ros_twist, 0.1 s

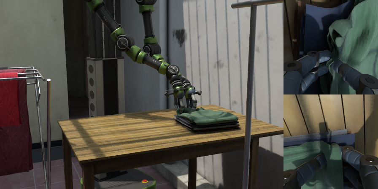R 565 82 871, 3 10 -99, -92 39 1, 0, tips 0 -10 144, 12 7 147, -12 5 147. L 592 172 869, 53 -22 -82, 77 -29 57, 0, tips 0 7 147, 12 -8 147, -12 -9 147. Base. Camera 1918 -1273 1328, -77 61 -18, 62 78 -1

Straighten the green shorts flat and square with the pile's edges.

right_twist: {linear: {x: -0.016, y: -0.001, z: 0.000}, angular: {x: 0.00, y: 0.00, z: 0.00}}
right_gripper: {position: 0.029}
right_thumb: {thumb_x: 0.000, thumb_y: -0.160, thumb_z: 0.019}
right_index: {index_x: 0.000, index_y: 0.162, index_z: 0.010}
right_middle: {middle_x: 0.000, middle_y: 0.151, middle_z: 0.010}
left_twist: {linear: {x: 0.000, y: 0.000, z: 0.000}, angular: {x: 0.00, y: 0.00, z: 0.00}}
left_gripper: {position: 0.000}
left_thumb: {thumb_x: 0.000, thumb_y: 0.000, thumb_z: 0.000}
left_index: {index_x: 0.000, index_y: 0.000, index_z: 0.000}
left_middle: {middle_x: 0.000, middle_y: 0.000, middle_z: 0.000}
cmd_vel: {linear: {x: 0.000, y: 0.000}, angular: {z: 0.00}}
